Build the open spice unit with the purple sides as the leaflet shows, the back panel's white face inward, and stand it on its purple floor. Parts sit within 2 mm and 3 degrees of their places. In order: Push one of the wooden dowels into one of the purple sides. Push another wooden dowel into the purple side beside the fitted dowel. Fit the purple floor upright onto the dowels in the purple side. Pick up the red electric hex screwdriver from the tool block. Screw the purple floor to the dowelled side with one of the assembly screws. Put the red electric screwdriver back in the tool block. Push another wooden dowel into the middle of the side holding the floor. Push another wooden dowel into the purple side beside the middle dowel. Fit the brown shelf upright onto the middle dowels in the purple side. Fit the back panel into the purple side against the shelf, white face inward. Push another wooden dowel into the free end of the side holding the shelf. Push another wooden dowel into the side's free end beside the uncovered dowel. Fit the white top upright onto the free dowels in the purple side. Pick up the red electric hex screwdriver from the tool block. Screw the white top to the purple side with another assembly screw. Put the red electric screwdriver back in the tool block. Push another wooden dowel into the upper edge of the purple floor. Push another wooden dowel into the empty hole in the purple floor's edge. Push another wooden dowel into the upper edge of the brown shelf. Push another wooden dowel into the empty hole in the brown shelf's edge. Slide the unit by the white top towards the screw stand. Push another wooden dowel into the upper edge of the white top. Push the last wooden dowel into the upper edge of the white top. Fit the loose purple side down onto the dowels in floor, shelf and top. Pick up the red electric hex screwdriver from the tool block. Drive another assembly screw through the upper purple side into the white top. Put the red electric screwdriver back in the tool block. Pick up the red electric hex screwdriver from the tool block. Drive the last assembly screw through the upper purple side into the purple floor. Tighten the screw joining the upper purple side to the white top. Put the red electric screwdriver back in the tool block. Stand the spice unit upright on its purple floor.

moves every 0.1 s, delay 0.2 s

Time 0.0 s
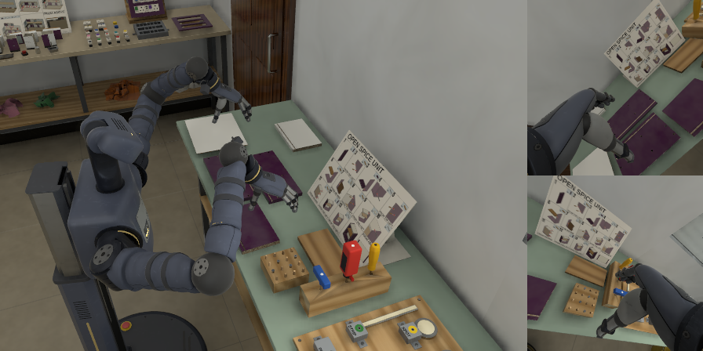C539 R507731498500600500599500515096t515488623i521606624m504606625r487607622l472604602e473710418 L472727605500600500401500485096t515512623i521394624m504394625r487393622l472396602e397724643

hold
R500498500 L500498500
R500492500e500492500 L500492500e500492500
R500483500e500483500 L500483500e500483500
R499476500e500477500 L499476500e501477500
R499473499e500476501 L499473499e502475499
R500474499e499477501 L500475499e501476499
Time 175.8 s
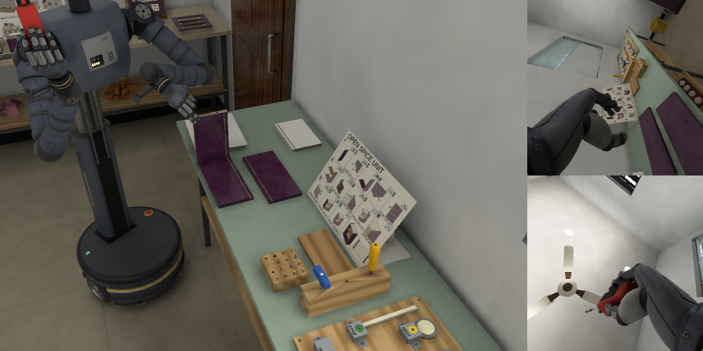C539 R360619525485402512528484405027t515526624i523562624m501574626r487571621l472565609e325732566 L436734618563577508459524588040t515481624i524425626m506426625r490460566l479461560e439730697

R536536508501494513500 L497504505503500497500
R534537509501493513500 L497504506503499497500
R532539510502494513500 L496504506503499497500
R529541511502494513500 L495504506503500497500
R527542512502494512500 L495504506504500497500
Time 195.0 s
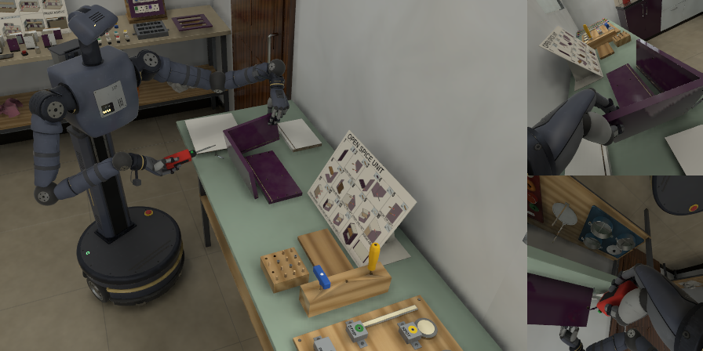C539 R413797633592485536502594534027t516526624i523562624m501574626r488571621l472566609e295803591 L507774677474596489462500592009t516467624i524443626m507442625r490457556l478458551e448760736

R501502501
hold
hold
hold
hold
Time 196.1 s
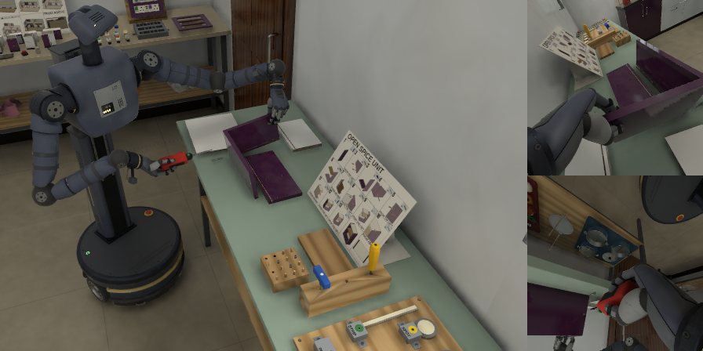C539 R407798631593497537491595529027t516526624i523562624m501574626r488571621l473565609e294801588 L507774677474596489462500592009t516467624i524443626m507442625r490457556l478458551e448760736

R494508497498500505500
R501511501
R504511503l499500500
R506509503
R507505503
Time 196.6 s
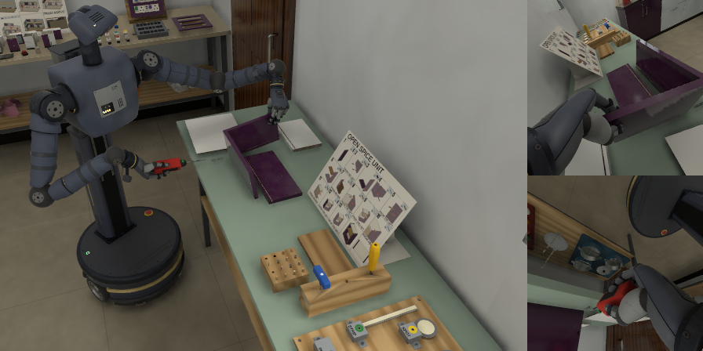C539 R402802629592511538479595523027t516526624i523562624m501574626r488571621l473565609e293800585 L507774677474596489462500592009t516467624i524443626m507442625r490457556l478458551e448760736

R507502503l501501500
R504501502
hold
Rl500499500
hold
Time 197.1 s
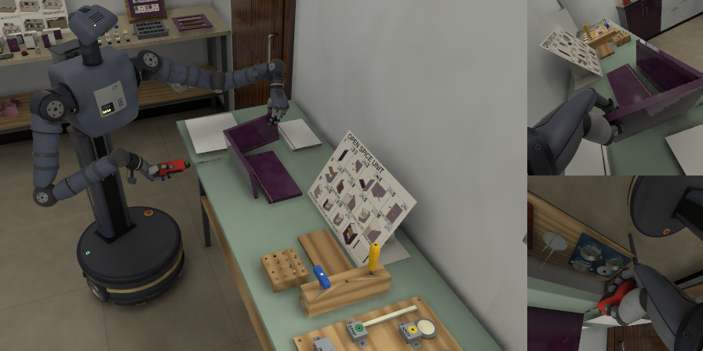C539 R406805630592511538479595523027t515526624i523562624m501574626r488571621l472566609e296801587 L507774677474596489462500592009t516467624i524443626m507442625r490457556l478458551e448760736

hold
R500499501
R500498501
R501498502
R502498502
R502499502
R502499501
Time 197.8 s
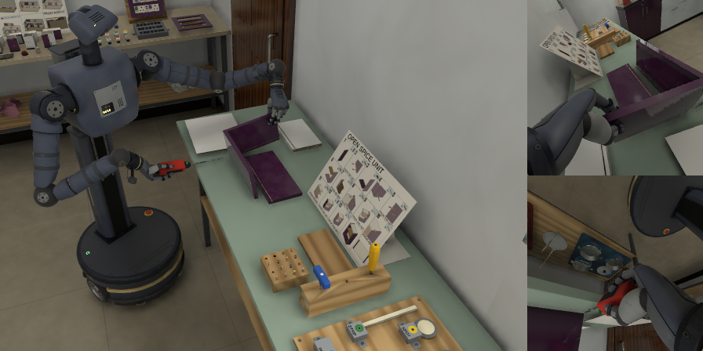C539 R406805630592511538479595523027t516526624i523562624m501574626r488571621l472565609e296801587 L507774677474596489462500592009t516467624i524443626m507442625r490457556l478458551e448760736

R502499501
R502499501
R502500501
R502500501
R502499502
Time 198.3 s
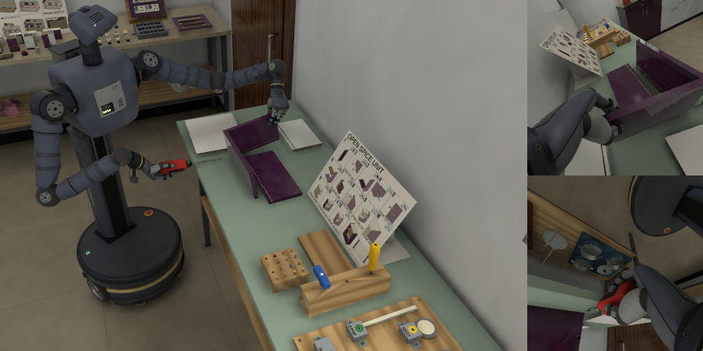C539 R407804631592511538479595523027t516526624i523562624m501574626r488571621l472565609e298802587 L507774677474596489462500592009t516467624i524443626m507442625r490457556l478458551e448760736

R502499502
R502499501
R502499501
hold
hold
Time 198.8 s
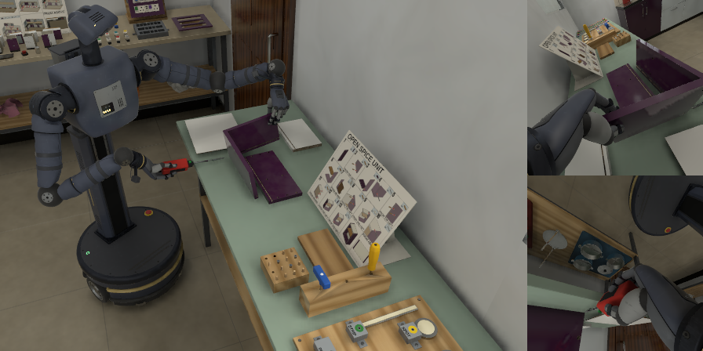C539 R409805632592511538479595523027t516526624i523562624m501574626r488571621l472565609e300802588 L507774677474596489462500592009t516467624i524443626m507442625r490457556l478458551e448760736

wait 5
R500499500501500499500
hold
R499499500501500498500
R499498500
R499498500501500498500 Lt507453470
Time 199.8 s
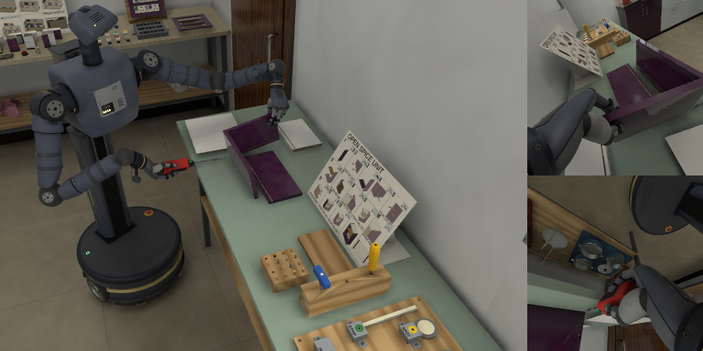C539 R409805632592510538480595524027t516526624i523562624m501574626r488571621l472565609e300802588 L507774677474596489462500592009t516467624i524443626m507442625r490457556l478458551e448760736

R500498500501500498500
R500498501501500498500
R500498501501500497500
R500498500502500497500
R500498500502500498500
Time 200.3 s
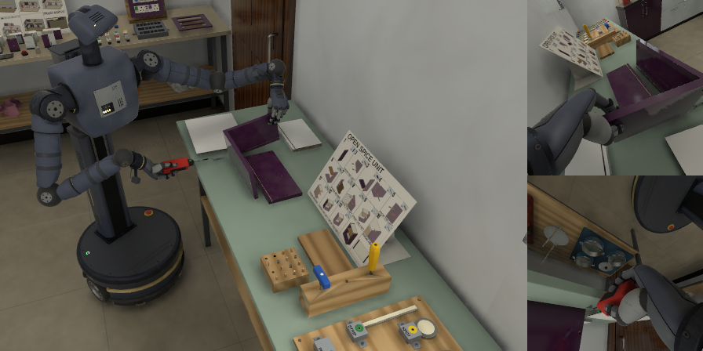C539 R409804632592506538483595525027t516526624i523562624m501574626r488571621l472565609e298802589 L507774677474596489462500592009t515467624i524443626m507442625r490457556l478458551e448760736

R500499500501500498500
R500499500501500498500
R500499500501500498500
hold
Rt503544478l500501500
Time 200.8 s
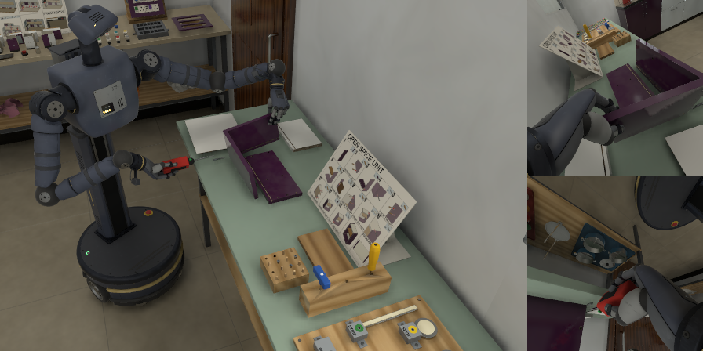C539 R410803632592502538487595527027t516526624i523562624m501574626r488571621l472565609e296802589 L507774677474596489462500592009t515467624i524443626m507442625r490457556l478458551e448760736

R499498500
hold
Rl501499500
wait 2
L502502501500500501500
L503504502499500503500
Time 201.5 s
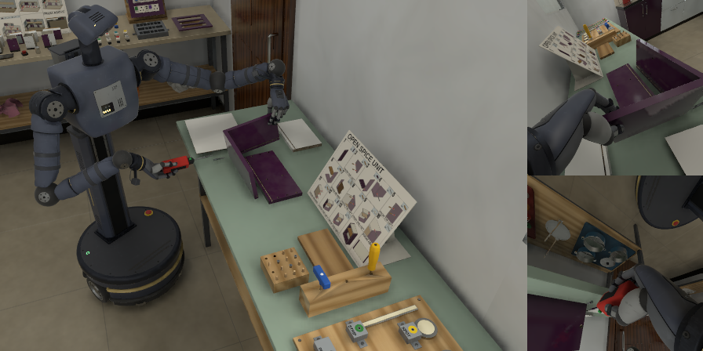C539 R410803632592501538488595527027t515526624i523562624m501574626r488572621l472565609e296802589 L507774677474596489462500592009t515467624i524443626m507442625r490457556l478458551e448760736

L505506502499500504500
L506508503498500505500
L507509503498500505500
L507510503498500505500
L506509503498500505500
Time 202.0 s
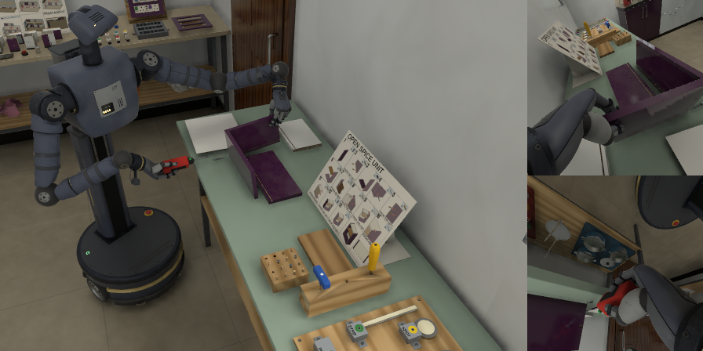C539 R410803632592501538488595527027t515526624i523562624m501574626r488572621l473565609e296802589 L509777678469594487462500592009t515467624i524443626m507442625r490457556l478458551e449760734

L504507502498500504500
L503505501499501503500
L502503501499500502500t507453471i494529484
hold
L499500500500500500500t504462482i495523489m498516492
